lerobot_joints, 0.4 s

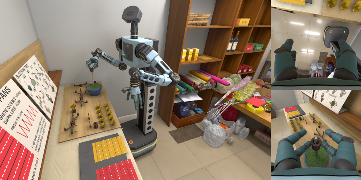R joints -15 12 31 135 79 -88 42, 396 -226 307, 55 72 -43, 79 -61 -1, 46, tips 19 -31 131, 19 31 131, -19 21 130, -19 -20 130. L joints -38 43 39 139 59 -110 102, 260 398 215, 0 0 -100, 0 -100 0, 112, tips 19 66 131, 19 -66 131, -19 -66 131, -19 66 131. Torso joints 781. Base. Camera 659 1116 751, -44 -77 -47, -87 48 2
{"right_j1.pos": -15.4, "right_j2.pos": 11.9, "right_j3.pos": 31.0, "right_j4.pos": 135.1, "right_j5.pos": 78.6, "right_j6.pos": -88.3, "right_j7.pos": 41.5, "right_grip.pos": 41, "right_thumb_x.pos": 18.6, "right_thumb_y.pos": -31.2, "right_thumb_z.pos": 130.6, "right_index_x.pos": 18.6, "right_index_y.pos": 31.0, "right_index_z.pos": 130.7, "right_middle_x.pos": -18.6, "right_middle_y.pos": 20.7, "right_middle_z.pos": 130.0, "right_ring_x.pos": -18.6, "right_ring_y.pos": -19.8, "right_ring_z.pos": 129.8, "left_j1.pos": -38.4, "left_j2.pos": 42.6, "left_j3.pos": 39.5, "left_j4.pos": 138.6, "left_j5.pos": 58.8, "left_j6.pos": -109.9, "left_j7.pos": 102.2, "left_grip.pos": 100, "left_thumb_x.pos": 18.6, "left_thumb_y.pos": 66.1, "left_thumb_z.pos": 131.0, "left_index_x.pos": 18.6, "left_index_y.pos": -66.1, "left_index_z.pos": 131.0, "left_middle_x.pos": -18.6, "left_middle_y.pos": -66.1, "left_middle_z.pos": 131.0, "left_ring_x.pos": -18.6, "left_ring_y.pos": 66.1, "left_ring_z.pos": 131.0, "t1.pos": 780.9, "forward.pos": 0.0, "left.pos": 0.0, "turn_left.pos": 0.0}

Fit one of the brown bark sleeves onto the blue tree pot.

{"right_j1.pos": -21.0, "right_j2.pos": 7.6, "right_j3.pos": 27.8, "right_j4.pos": 126.7, "right_j5.pos": 75.9, "right_j6.pos": -82.5, "right_j7.pos": 27.0, "right_grip.pos": 41, "right_thumb_x.pos": 18.6, "right_thumb_y.pos": -31.2, "right_thumb_z.pos": 130.5, "right_index_x.pos": 18.6, "right_index_y.pos": 31.5, "right_index_z.pos": 130.8, "right_middle_x.pos": -18.6, "right_middle_y.pos": 4.4, "right_middle_z.pos": 124.4, "right_ring_x.pos": -18.6, "right_ring_y.pos": -4.3, "right_ring_z.pos": 124.4, "left_j1.pos": -38.4, "left_j2.pos": 42.6, "left_j3.pos": 39.5, "left_j4.pos": 138.6, "left_j5.pos": 58.8, "left_j6.pos": -109.8, "left_j7.pos": 102.2, "left_grip.pos": 100, "left_thumb_x.pos": 18.6, "left_thumb_y.pos": 66.1, "left_thumb_z.pos": 131.0, "left_index_x.pos": 18.6, "left_index_y.pos": -66.1, "left_index_z.pos": 131.0, "left_middle_x.pos": -18.6, "left_middle_y.pos": -66.1, "left_middle_z.pos": 131.0, "left_ring_x.pos": -18.6, "left_ring_y.pos": 66.1, "left_ring_z.pos": 131.0, "t1.pos": 780.9, "forward.pos": 0.1, "left.pos": 0.0, "turn_left.pos": 0.0}
